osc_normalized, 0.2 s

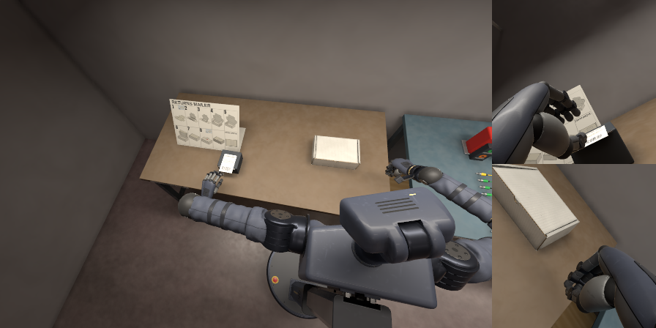R 500 -266 979, 0 0 -100, 93 38 0, 0, tips 15 43 123, 22 53 126, 5 49 125, -13 51 121, -28 53 109. L 345 561 964, 86 -24 -46, -47 2 -88, 26, tips 15 -26 124, 21 -67 125, 4 -67 125, -13 -68 122, -27 -70 109. Base. Camera -60 226 2022, 42 18 -89, 21 -97 -10

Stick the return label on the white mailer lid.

[0.000, 0.000, 0.000, 0.000, 0.000, 0.000, 1.00, 0.000, 0.000, 0.000, 0.000, 0.000, 0.000, 0.000, 0.000, 0.000, 0.000, 0.000, 0.000, 0.000, 0.000, 0.000, 0.108, -0.002, -0.162, 0.000, 0.000, 0.000, 0.46, 0.000, 0.000, 0.000, 0.000, 0.000, 0.000, 0.000, 0.000, 0.000, 0.000, 0.000, 0.000, 0.000, 0.000, 0.000, 0.000, 0.000, 0.000]
